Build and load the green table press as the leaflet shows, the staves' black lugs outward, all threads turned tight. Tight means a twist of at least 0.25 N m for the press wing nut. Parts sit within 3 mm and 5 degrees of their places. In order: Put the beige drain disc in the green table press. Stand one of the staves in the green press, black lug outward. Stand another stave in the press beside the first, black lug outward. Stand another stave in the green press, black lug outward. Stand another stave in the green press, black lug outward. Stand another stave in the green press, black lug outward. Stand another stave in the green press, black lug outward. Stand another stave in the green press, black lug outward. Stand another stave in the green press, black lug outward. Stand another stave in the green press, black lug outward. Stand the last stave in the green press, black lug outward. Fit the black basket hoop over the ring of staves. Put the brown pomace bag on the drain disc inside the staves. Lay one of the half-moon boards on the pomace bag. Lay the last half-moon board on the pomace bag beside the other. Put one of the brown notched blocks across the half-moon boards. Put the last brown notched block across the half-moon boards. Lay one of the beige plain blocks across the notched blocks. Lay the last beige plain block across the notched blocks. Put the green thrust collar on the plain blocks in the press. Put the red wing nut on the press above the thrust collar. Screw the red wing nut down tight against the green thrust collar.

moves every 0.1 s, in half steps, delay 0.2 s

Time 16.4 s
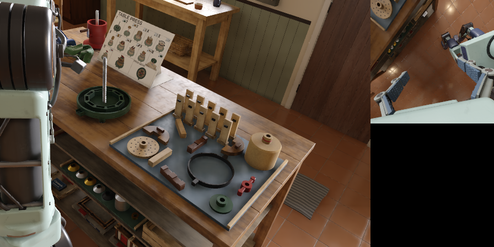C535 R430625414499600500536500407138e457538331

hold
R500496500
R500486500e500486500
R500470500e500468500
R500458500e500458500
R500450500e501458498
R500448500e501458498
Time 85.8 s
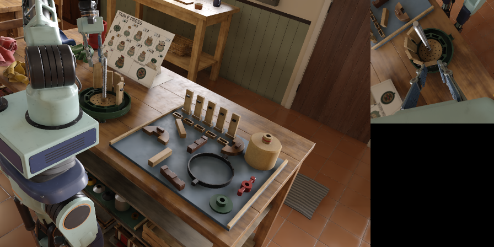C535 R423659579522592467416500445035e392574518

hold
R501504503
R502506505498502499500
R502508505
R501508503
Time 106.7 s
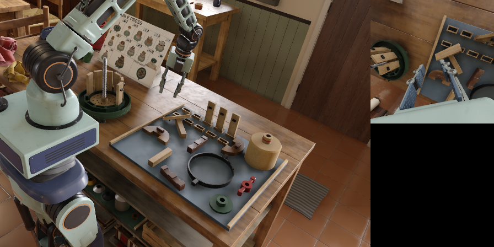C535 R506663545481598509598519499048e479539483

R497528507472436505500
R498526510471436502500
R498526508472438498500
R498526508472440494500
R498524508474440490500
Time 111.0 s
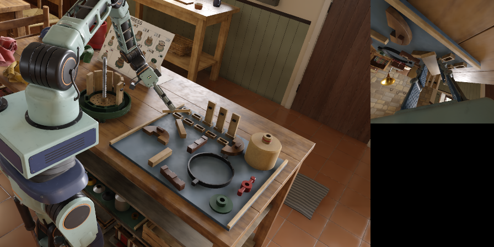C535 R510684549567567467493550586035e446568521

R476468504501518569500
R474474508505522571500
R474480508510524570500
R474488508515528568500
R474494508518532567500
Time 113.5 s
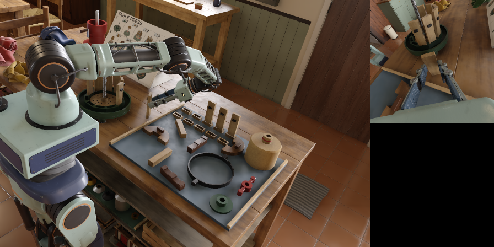C535 R492685555420558513517501599035e505599484

hold
hold
hold
hold
hold
R509490500
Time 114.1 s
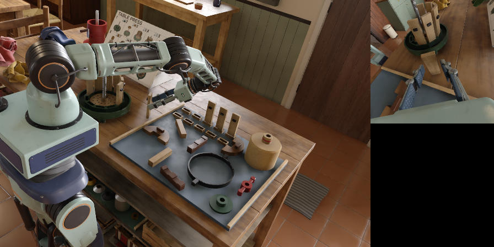C535 R492686555421559513517501599052e505598484

R526474496
R537462495
R541458492
R531466494
R516482499
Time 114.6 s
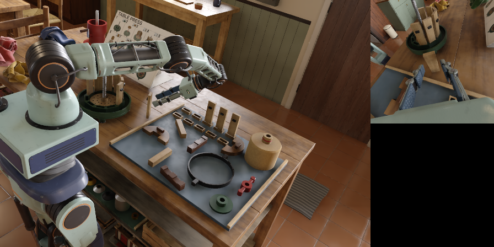C535 R498680554421559513517501599052e505597484

hold
hold
hold
R500488500498514490503
R499474502496528480500
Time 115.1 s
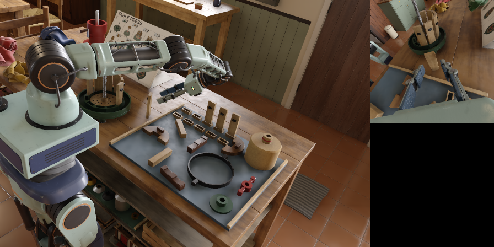C535 R501676553421559513517501599052e505597484

R498460499493540473500
R497458501488550468500
R496456500485556467500
R494460499481560469500
R490466502478564472500
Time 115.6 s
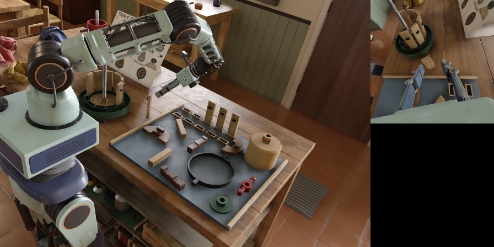C535 R501668554443576531549501587055e505568472

R485474504475564478500
R480480504475566482500
R479486502474568486500
R478490501474568490500
R477490503472568494500
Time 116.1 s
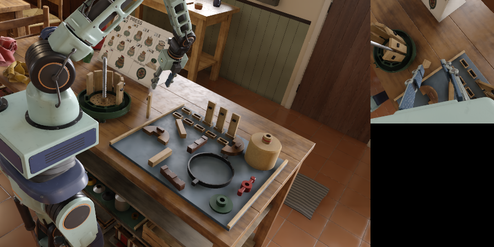C535 R497661554485593534593501538055e478533475

R476490504475570497500
R476492504478570499500
R477496503482572501500
R476498504490572502500
R474502504495574502500
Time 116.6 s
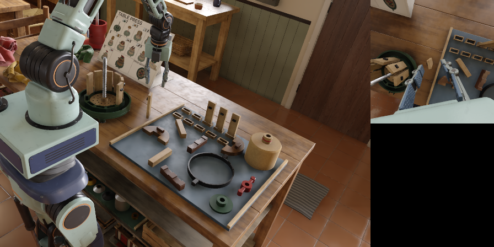C535 R491658555502598518598501480055e457528487

R474504504500574500500
R474506504504574495500e427504526
R474508504505574494500
R474508504504574491500
R479508503502572490500
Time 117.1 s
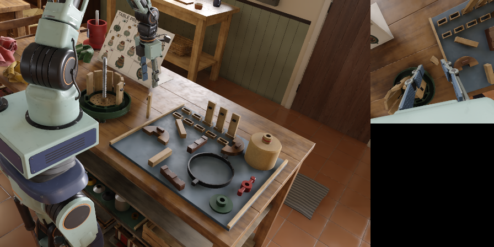C535 R484659556513598512563501422055e440529495

R479512503501572487500
R481520502501572483500
R486524502500562480500
R491522500499546482500
R496516498500530487500
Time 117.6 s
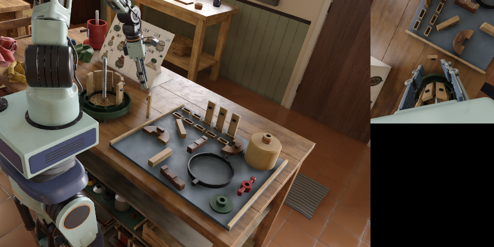C535 R479663557529596500502500400055e416537504

R498508499
hold
R502500501500500500500
R500500500
hold
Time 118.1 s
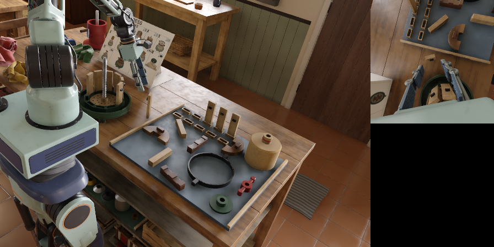C535 R478665557536593494483500401055e406546509

R509514500
R523536497498502499500
R530552496
R525548498501502498500
R516532499
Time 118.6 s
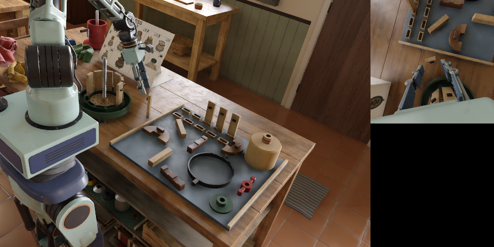C535 R481670556536593493482499402055e408548511

hold
hold
hold
R500500500500500500460
R500500500500500500460
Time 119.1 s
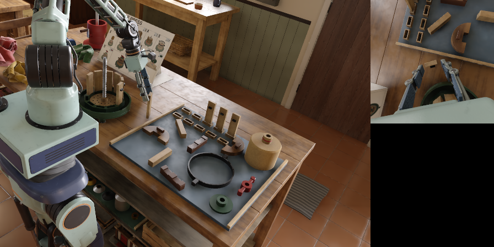C535 R484676556537593493482500402055e410553515

R500500500500500500460
R500500500500500500460
R500500500500500500490
R500500500500500500490
R500500500500500500490
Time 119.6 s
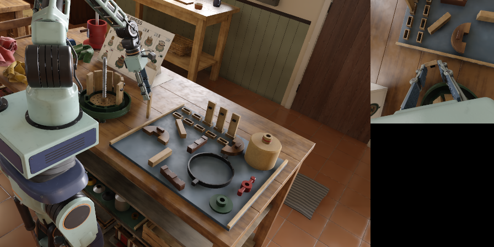C535 R484676556537593493482500402035e410553515

hold
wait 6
R500472500
R494444493500498500500
R472432465500496500500
R449436435498494499500
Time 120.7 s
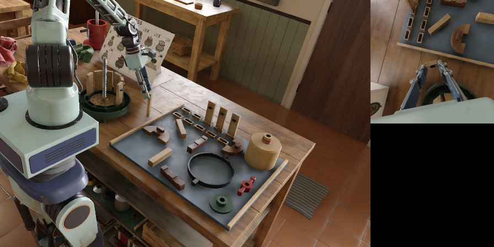C535 R484672556537593494482500402035e410552514

R430440417498492499500
R422442411498490499500
R414446419496488498500e441440398
R403448434496486500500e441450394
R391454463496484498500
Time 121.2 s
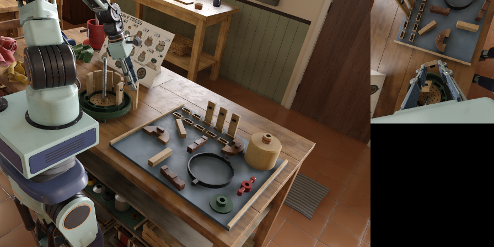C535 R467655538538593498490502401035e399532494

R383462495496482498500
R385476531496480498500
R388488561498480499500
R393498581499480497500
R401508582501480498500
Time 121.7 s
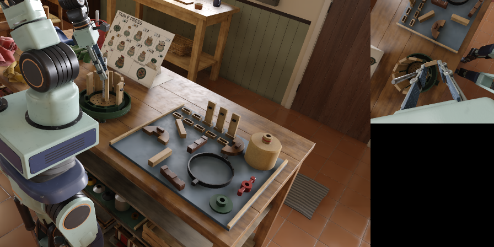C535 R435645537539592503509500400035e383525470

R413528575502478501500
R429548560502478501500
R462560535502486501500
R485560513
R499538502
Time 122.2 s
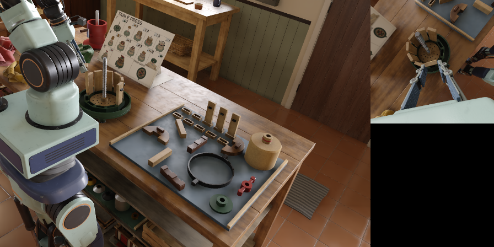C535 R415652553539592509525499403035e375534476

R503514499
hold
hold
R499502502501500498500
R498506504
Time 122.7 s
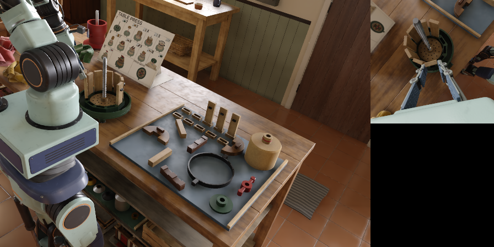C535 R414659554538592510526500403035e373538480

R498508504501502498500
R499508502
R500512500
R500514500
R500510500
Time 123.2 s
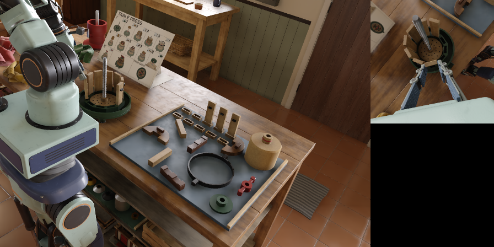C535 R414661555540591510525500403035e372541481

hold
hold
hold
R498510499
R500518500
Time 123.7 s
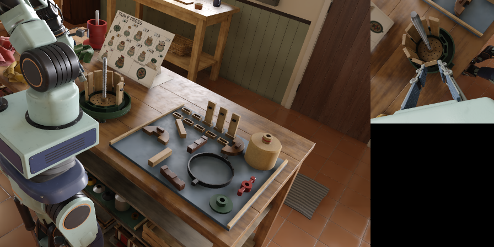C535 R414663555540591510525500403035e371542482

R500522500
R500520500
R500512500
hold
hold
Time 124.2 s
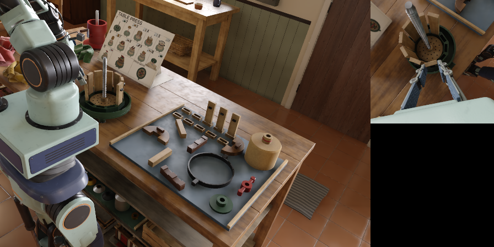C535 R414667554540591510524500403035e370544484

R500502500500498500510
R500502500500498500506
R500502500
hold
hold
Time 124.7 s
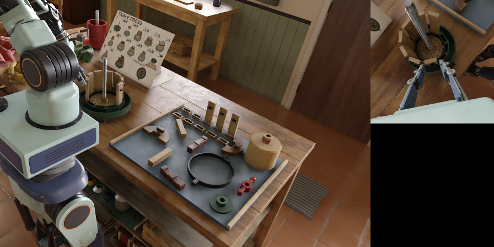C535 R414667555540591510525500403041e370544484

hold
R495488498
R486468496
R480456495
R480454495
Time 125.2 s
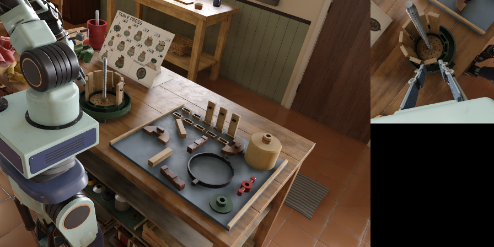C535 R413665554539591510525500403041e371543483

R486466496
hold
R499496502
hold
R500500500
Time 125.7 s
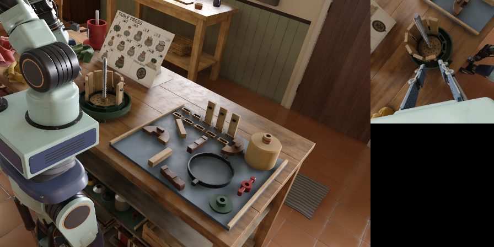C535 R410657553539591511525500403041e371538477

R514500489500498500513
R539498472500492500500
R572496454499488502500
R599496442499484502500
R614496442499482502500
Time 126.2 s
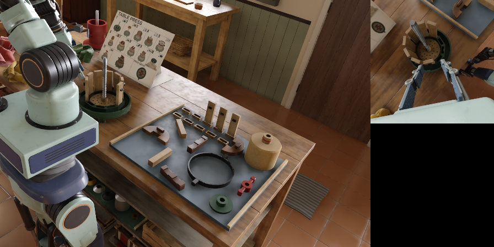C535 R415657550539591512529500404054e373536476

R620494449499482502500
R625494458500482500500
R628496466500482500500
R625498476498484499500
R627498486498484499500
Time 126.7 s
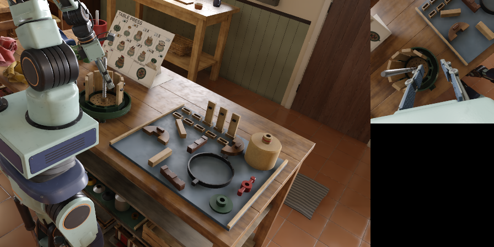C535 R448655536535592518544501410054e393523475

R624498493500484500500e601490520
R620498498500486500500e599496514
R617500499500488500500e601500511
R617500503500486500500e600504506
R617502505500486500500e599510504
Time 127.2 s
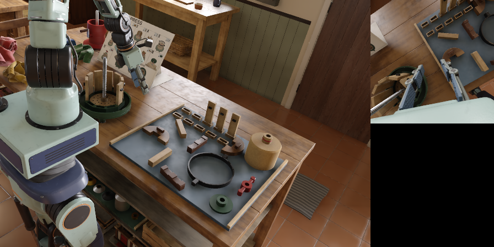C535 R481655533532592522557500418054e421518481

R620504507500486500500e603516501
R623506510500486500500e605522497
R627510516500484500500e606532498
R631514521500484500500
R630516524500484500500
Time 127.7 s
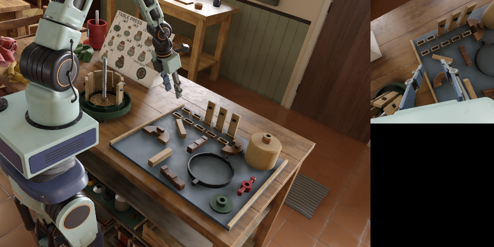C535 R514657536528593525567500426054e449522482

R628518528500484500500
R609516526503488499500
R583514520503492499500
R545508512501494498500
R517504506
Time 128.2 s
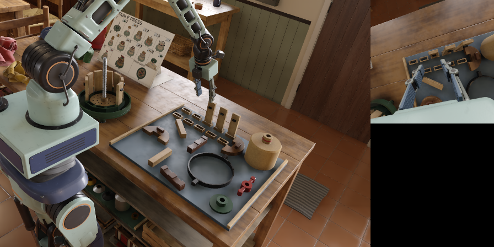C535 R546661542523593528576501435054e475536483

hold
hold
R505524509
R511548518503502499500
R513554519
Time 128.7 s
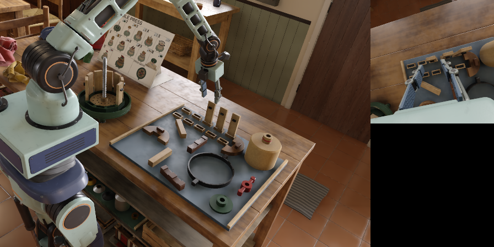C535 R550662544523593529578500437054e479540484

R509540513
R504520506
hold
hold
R500500500500500500460
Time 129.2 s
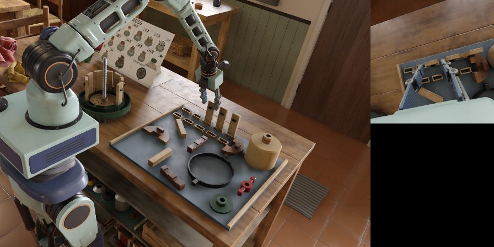C535 R553672547524592530577501436054e484548487

R500500500500500500460
R500500500500500500460
R500500500500500500460
R500500500500500500464
hold
hold
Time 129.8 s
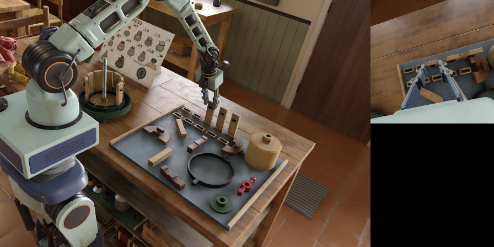C535 R553672547524592530577501436035e484548487

hold
R500468500
R492438498
R462424491
R426436484
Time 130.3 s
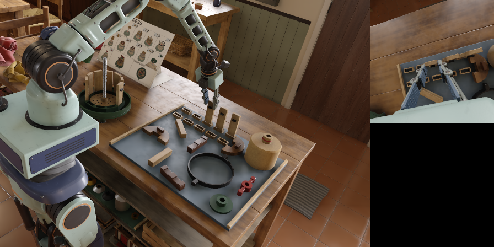C535 R553668547524592530577501436035e481544486

R394456478
R372480472
R364496471500498500500
R364500471
R362502470
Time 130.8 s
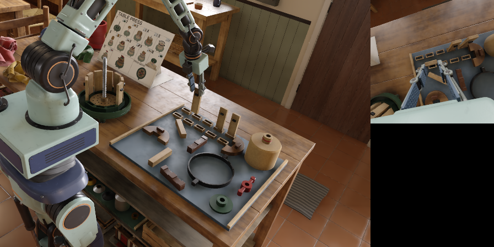C535 R531656542525592530577500436035e467529481

R362502470
R363502473
R365500478
R381498485
R396498492
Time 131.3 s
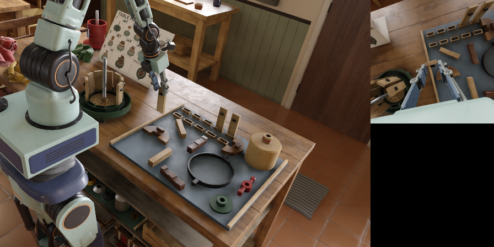C535 R494656534525592531578500437035e446518475

R408498500
R411498503
R412496506
R413496508
R408496513e422506484
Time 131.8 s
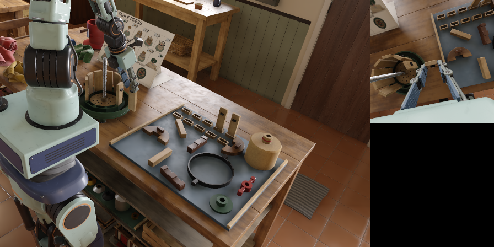C535 R466655532525592531577500437035e424515474

R404494518e419510480
R401492523e413514478
R389492531
R383496534501500498500
R411520525
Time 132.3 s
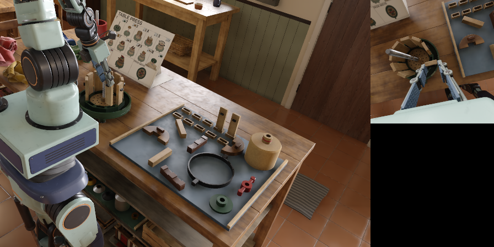C535 R438653537525592531577500437035e396518468

R452542513502498501500
R487534505
R499512502
hold
hold
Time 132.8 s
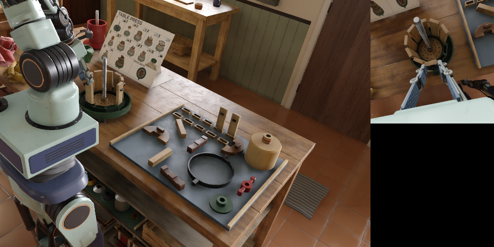C535 R422659542526591531578500437035e385524470

R502502501501500498500
R503506503501502498500
R503506503
R501504503
R502508501
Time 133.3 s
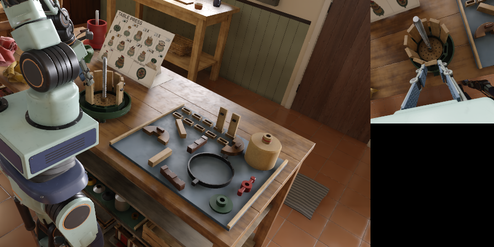C535 R422659542526591532577500437035e385525471

R500514500
hold
R500504500
hold
hold
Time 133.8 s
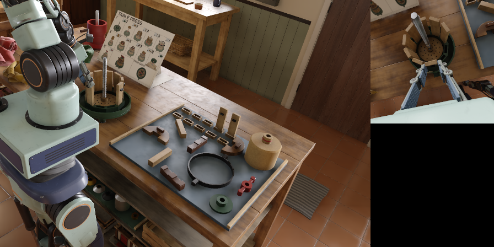C535 R423662543526591532577500436035e384526473

R500508500
R500518500
R500522500
R499518502
R500510500
